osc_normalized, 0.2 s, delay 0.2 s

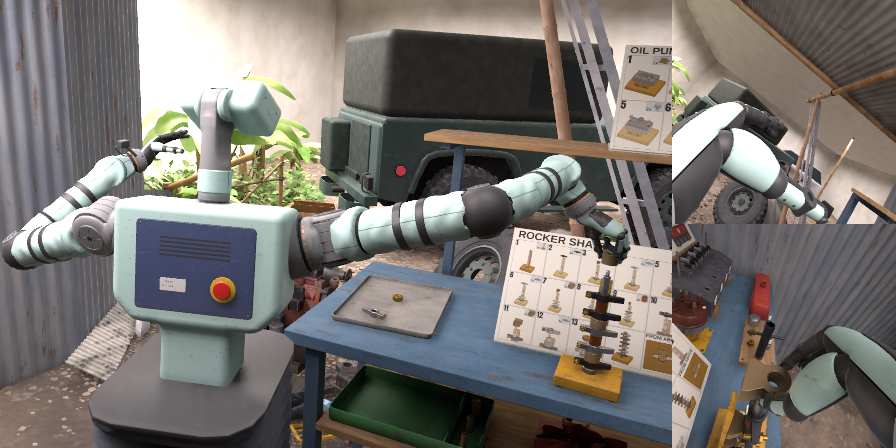R 204 -799 295, 29 -27 -92, -68 -74 0, 15, tips 13 20 104, 13 57 105, 5 38 53. L 482 253 430, 22 -97 15, -89 -26 -37, 81, tips 13 10 103, 18 -89 104, 3 -89 105. Base. Camera -983 -384 633, 96 13 -26, 15 -99 5

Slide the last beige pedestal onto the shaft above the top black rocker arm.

[-0.007, -0.001, -0.051, -0.016, -0.020, 0.038, 0.99, 0.000, 0.000, 0.000, 0.000, 0.000, 0.000, 0.000, 0.000, 0.000, 0.000, 0.000, 0.000, 0.000, 0.000, 0.000, -1.00, 0.000, 0.000, 0.000, 0.000, 0.000, 0.000, 0.000, 0.000, 0.000, 0.000, 0.000, 0.000]
